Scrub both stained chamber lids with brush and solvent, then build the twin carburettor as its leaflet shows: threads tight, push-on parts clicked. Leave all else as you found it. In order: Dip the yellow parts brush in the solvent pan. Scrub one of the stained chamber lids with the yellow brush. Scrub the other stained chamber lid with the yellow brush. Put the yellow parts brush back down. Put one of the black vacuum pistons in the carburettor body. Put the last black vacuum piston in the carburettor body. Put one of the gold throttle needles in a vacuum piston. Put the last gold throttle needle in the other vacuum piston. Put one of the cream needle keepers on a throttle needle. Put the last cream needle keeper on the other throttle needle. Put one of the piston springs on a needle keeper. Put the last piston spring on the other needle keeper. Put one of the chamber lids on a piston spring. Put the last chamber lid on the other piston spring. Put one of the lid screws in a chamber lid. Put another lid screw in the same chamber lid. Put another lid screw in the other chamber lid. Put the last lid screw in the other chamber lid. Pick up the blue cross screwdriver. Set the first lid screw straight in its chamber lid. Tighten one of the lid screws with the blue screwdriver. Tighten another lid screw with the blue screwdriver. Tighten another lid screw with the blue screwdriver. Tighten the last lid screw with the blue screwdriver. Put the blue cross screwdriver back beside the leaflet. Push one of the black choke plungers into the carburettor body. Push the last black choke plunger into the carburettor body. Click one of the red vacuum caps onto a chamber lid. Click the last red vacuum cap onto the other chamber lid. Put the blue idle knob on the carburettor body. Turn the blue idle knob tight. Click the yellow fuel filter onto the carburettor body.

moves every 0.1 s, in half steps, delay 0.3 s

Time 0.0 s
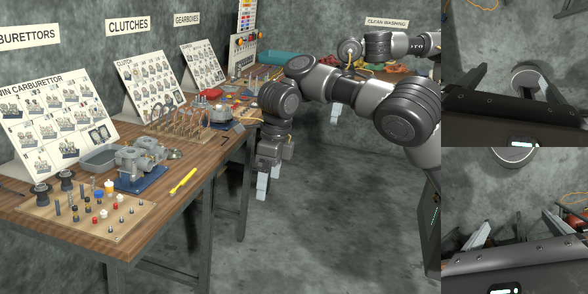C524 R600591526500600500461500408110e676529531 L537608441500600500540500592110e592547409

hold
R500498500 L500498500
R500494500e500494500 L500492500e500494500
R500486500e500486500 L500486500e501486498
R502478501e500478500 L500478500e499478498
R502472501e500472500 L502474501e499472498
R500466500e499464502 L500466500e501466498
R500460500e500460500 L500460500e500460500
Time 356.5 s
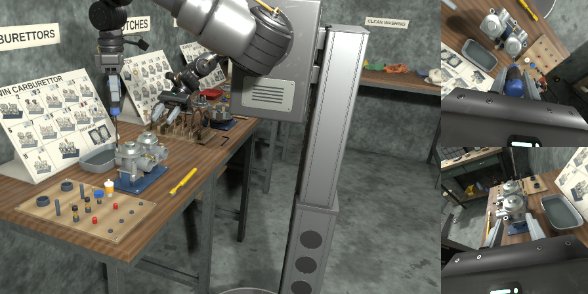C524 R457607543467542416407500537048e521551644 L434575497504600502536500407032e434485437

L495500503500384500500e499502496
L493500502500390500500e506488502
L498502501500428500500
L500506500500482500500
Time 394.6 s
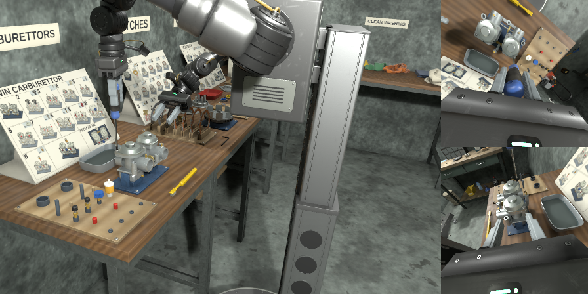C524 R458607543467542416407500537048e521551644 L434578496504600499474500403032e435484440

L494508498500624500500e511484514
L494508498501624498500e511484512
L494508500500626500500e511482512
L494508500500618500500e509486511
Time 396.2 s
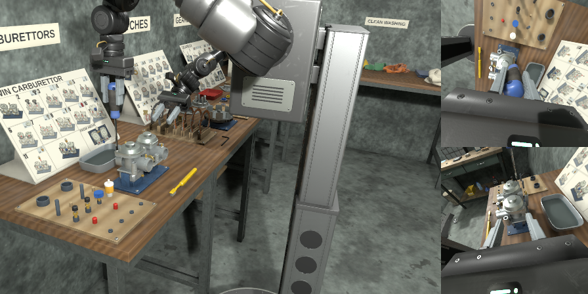C524 R457607543467542416407500537048e521551644 L432577495499600496404500527032e440476443

L504500501500392500500
L505500504500392500500
L505498506500392500500
L505500504500402500500
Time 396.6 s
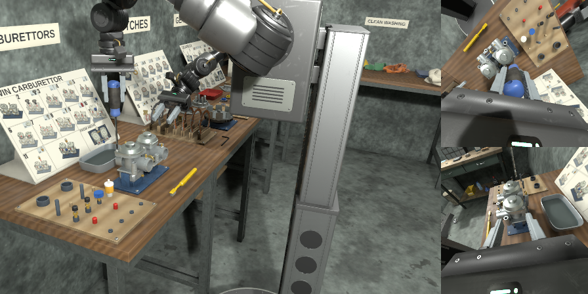C524 R457607543467542416407500537048e521551644 L433577494502600496411500454032e437480441

L503504503500438500500
L502508501500476500500
L500508500
L500510500e501500504
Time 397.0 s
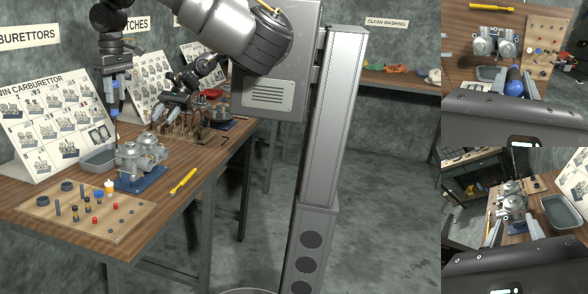C524 R458607543467542416407500537048e521551644 L434577495504600499464500407032e435484439

hold
hold
hold
hold
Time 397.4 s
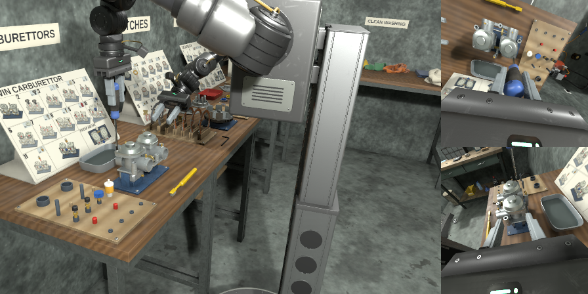C524 R458607543467542416407500537048e521551644 L434578496504600499469500405032e435484440

L499506498501536498500
L499508496500570500500
L499508498500588500500
L497508497500594500500
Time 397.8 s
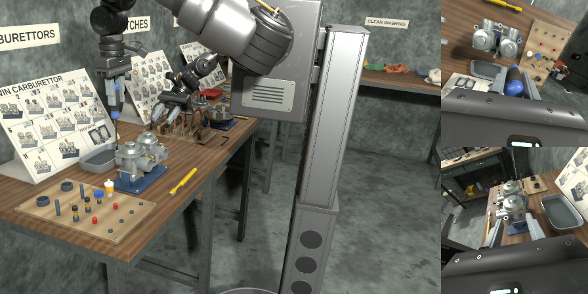C524 R458607543467542416407500537048e521551644 L434578495504600499467500406032e435484440

L497508497500596500500e509484513
L497508497500588500500e509484511
L498508499500562500500
hold
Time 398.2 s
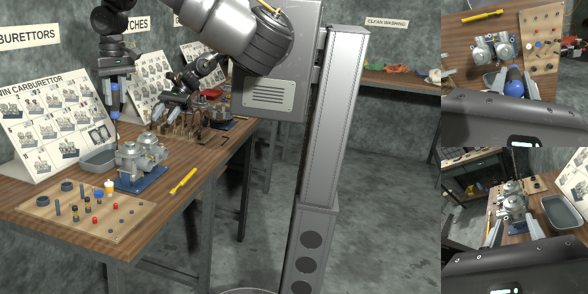C524 R458607543467542416407500537048e521551644 L433578495503600497421500439032e437481442

hold
hold
R502482507504498499500 L501492498501498498500
R504464514507496498500 L502478499499480498500
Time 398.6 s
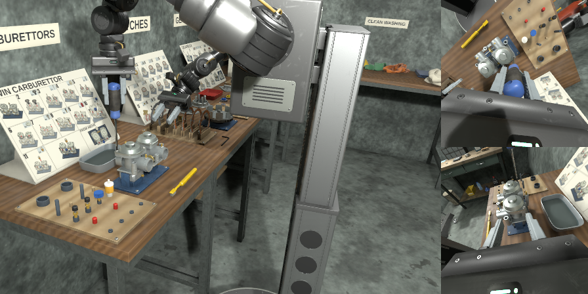C524 R458607543467542416407500537048e521551644 L433578495501600496406500466032e438480442

R508448517511494497500 L510470501492452493500
R515440513512494495500 L521480506482428489500
R515432506514494496500 L530494511478410481500
R511430499514492496500 L533502516480404475500
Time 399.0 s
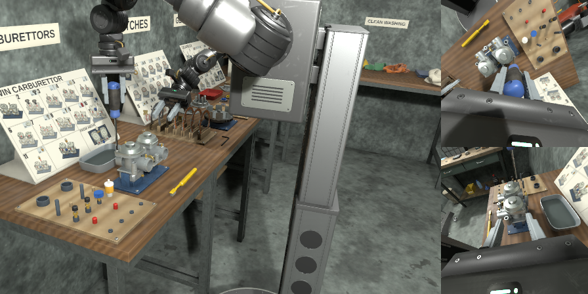C524 R458602545469546417406500535048e522545646 L433576495503600495410501456032e438478442

R504432485516492494500e468444497 L534506518483402472500e478546496
R501434469516492494500e450442487 L534508518488400469500e472556469
R498442451516492494500 L536508521495400467500e464574437
R493454440516494494500 L535508523501400467500e464588410
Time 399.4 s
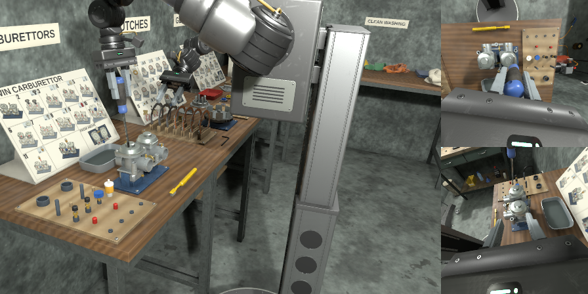C524 R461588546474554420405499531048e519534647 L440575497523597489455501411032e435486446

R485466431516494496500 L532508526507400469500e472598390
R480478425513494498500 L528508531513398470500e481606372
R476490426511494497500 L524508532521400473500e500608373
R478498433509496496500 L522506531524400476500
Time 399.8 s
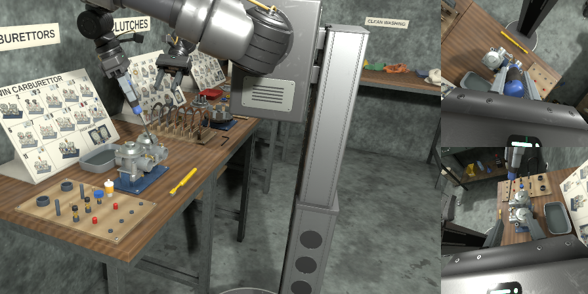C524 R460577536480565426403500526048e502524640 L447576502545588513527500404032e428503429

R487500459 L518504530527402481500
R496500484502500501500 L515502527527412487500
R500510492 L509498517519444493500
R498522485
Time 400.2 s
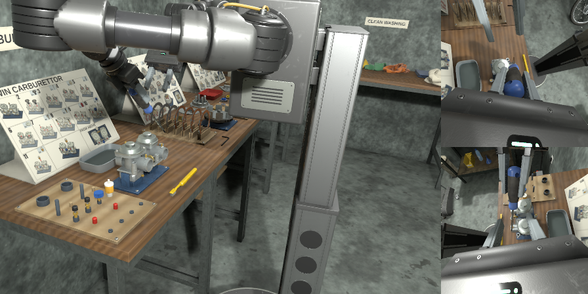C524 R455575521484571431403500523048e486520628 L451578509535575556585500447032e430524406

R493530475
R492532471
R491528472
R496522478 L502500499
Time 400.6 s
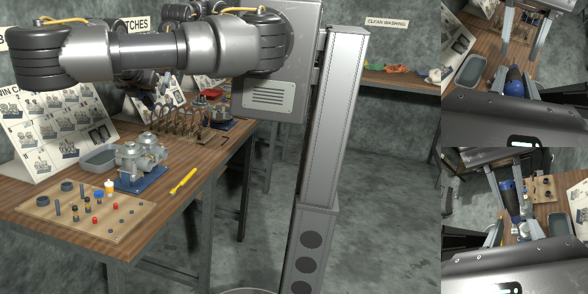C524 R455578518484571431403500523048e483523624 L453578512517567572597500477032e432530400

R500512487
hold
hold
hold
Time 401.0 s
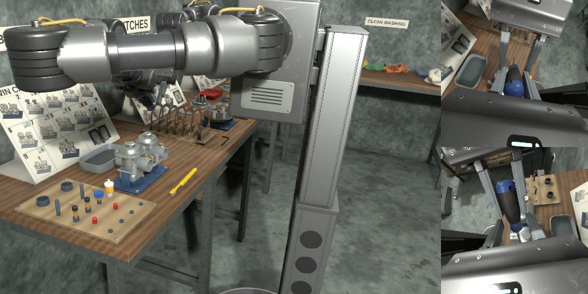C524 R453583513484571431403500523048e479527620 L453579511517567572597500477032e432531400

R500498500500500500460
R502498501500500500460
R502500501500500500460
R500500500500500500462
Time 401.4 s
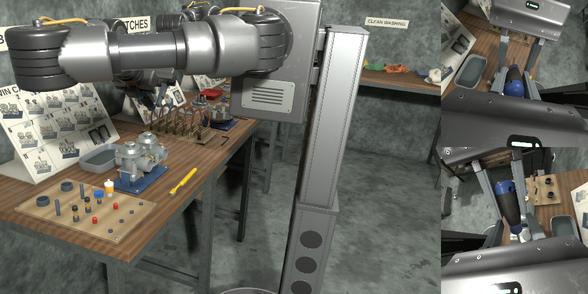C524 R453584513484571431403500523048e479527620 L453579512517567572597500477032e432531400

hold
hold
hold
hold
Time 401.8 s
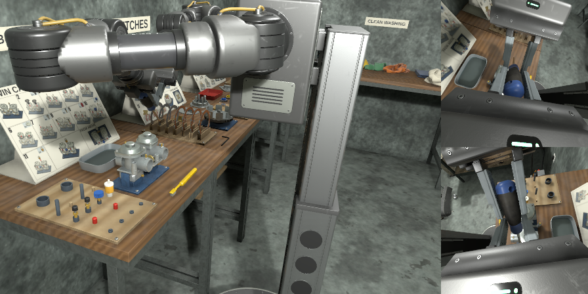C524 R453583513484571431403500523029e479527621 L453579512517567572597500477032e432531400

L502498501500500500515
hold
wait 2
L498494491
L494480477
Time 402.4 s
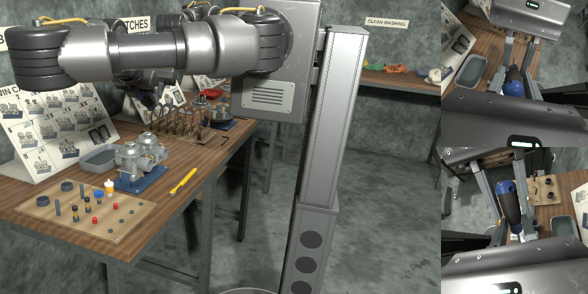C524 R453583513484571431403500523029e479527620 L453578512517567572597500477047e432530400

L491464460
L489450447e521458444
L489450447e526460445
L491460458e520468454
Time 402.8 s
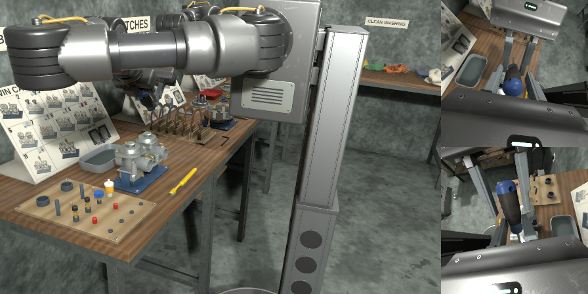C524 R453583513484571431403500523029e479527620 L452576509517567572597500477047e433528396

L495478474
hold
hold
hold
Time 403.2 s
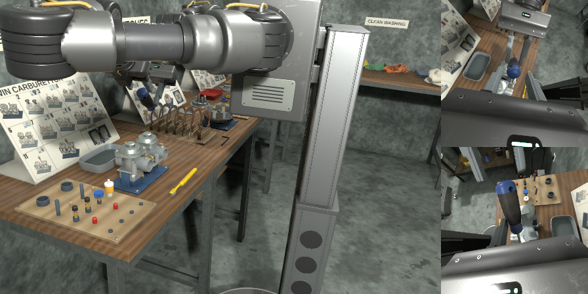C524 R453583512484571431403500523029e479527620 L450567499517567572597500478047e438521386

hold
R502504515511530497500
R503510532521562492500
R507514542525576486500e455422439
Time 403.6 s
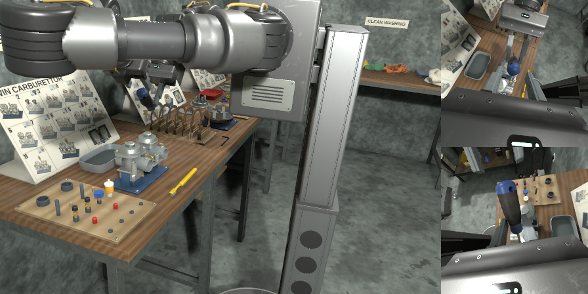C524 R453583513484571431403500523029e479527620 L450566498517567572597500477047e438521386

R508514544523578484500e445398409
R509514548522580481500
R512514551521582479500
R515514554517580476500
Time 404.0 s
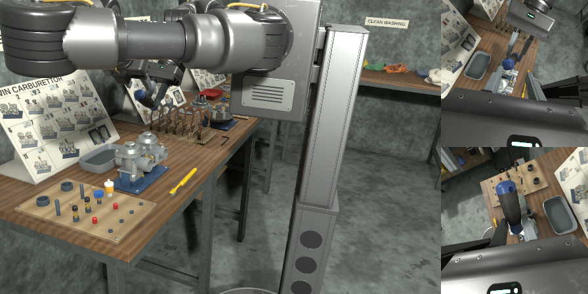C524 R454586519465581452420501561030e472513610 L450566499517567572597500477047e438521386

R519514556514580473500
R521514556508582471500
R524514555505582470500e501470475
R525514551500580471500e507484506
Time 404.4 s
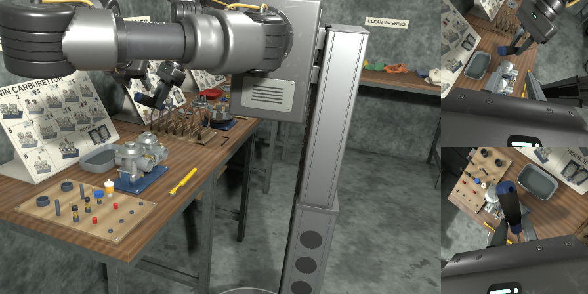C524 R457589530461591485466501594030e465496589 L450566498517567572597500477047e438521386

R524512547494578471500e512502529
R524512545489580472500e517510555
R525512543487578473500
R526514541482578476500
